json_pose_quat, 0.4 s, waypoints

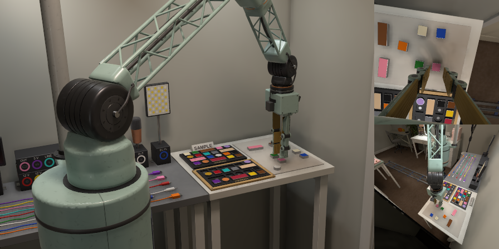R 814 409 57, -1 -1 -100, -2 -100 1, 40. Base. Camera -183 -1168 795, 34 88 -32, 93 -37 -4
{"arm": {"position": [0.814, 0.409, 0.057], "rotation": [0.004, 1.000, -0.010, -0.007], "gripper": 0.040}, "base": [0.000, 0.000, 0.000]}

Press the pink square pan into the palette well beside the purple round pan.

{"arm": {"position": [0.821, 0.411, 0.053], "rotation": [0.001, 1.000, -0.010, 0.001]}}
